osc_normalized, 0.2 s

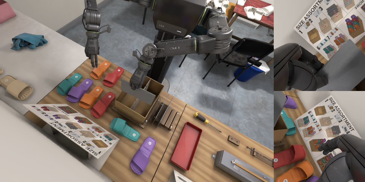R 521 -320 1087, 0 0 -100, 95 32 0, 81, tips 13 -8 104, 20 86 105, 5 87 105, -8 33 56, -18 33 50. L 586 -70 1061, 8 5 -100, -98 20 -7, 0, tips 13 -33 104, 20 -44 105, 5 -43 105, -8 -36 47, -18 -35 43. Base. Camera 978 17 1690, -51 -9 -86, -35 93 11

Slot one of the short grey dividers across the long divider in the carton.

[0.000, 0.000, 0.000, 0.000, 0.000, 0.000, -1.00, 0.000, 0.000, 0.000, 0.000, 0.000, 0.000, 0.000, 0.000, 0.000, 0.000, 0.000, 0.000, 0.000, 0.000, 0.000, 0.000, -0.003, -0.023, 0.027, -0.013, -0.027, 1.00, 0.000, 0.000, 0.000, 0.000, 0.000, 0.000, 0.000, 0.000, 0.000, 0.000, 0.000, 0.000, 0.000, 0.000, 0.000, 0.000, 0.000, 0.000]
